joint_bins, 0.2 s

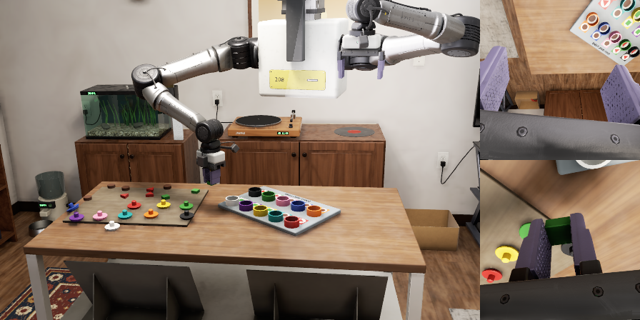R joints 75 52 -114 122 -120 66 -77, 366 -230 115, 0 0 -100, 40 92 0, 23. L joints 107 57 -84 113 107 -105 59, 448 280 502, 0 0 -100, 0 -100 0, 94. Torso joints 716. Base. Camera 1875 496 705, -88 -36 -30, -37 93 -3

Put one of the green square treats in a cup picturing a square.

127 101 131 120 131 134 146 52 128 128 128 128 128 128 128 255 129 128 128 128
